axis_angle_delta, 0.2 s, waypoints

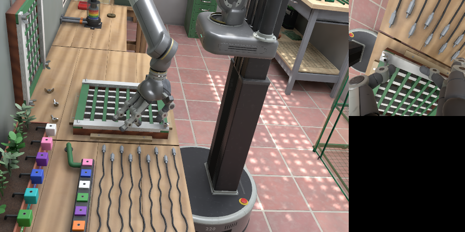R 359 352 853, 5 3 -100, 91 41 6, 60, tips 0 -40 167, 30 119 162, 0 43 173, -30 123 159. Base. Camera 484 1468 1600, -16 -83 -54, -99 10 13

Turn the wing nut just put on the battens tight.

position: -2.7 -0.3 -0.1; rotation: -0.05 0.03 1.00 4.6; gripper: 6.1; thumb: 0.0 -0.2 0.0; index: 0.0 0.6 -0.6; middle: 0.0 0.0 0.0; ring: 0.0 0.2 -0.2
base: 0.0 0.0 0.0
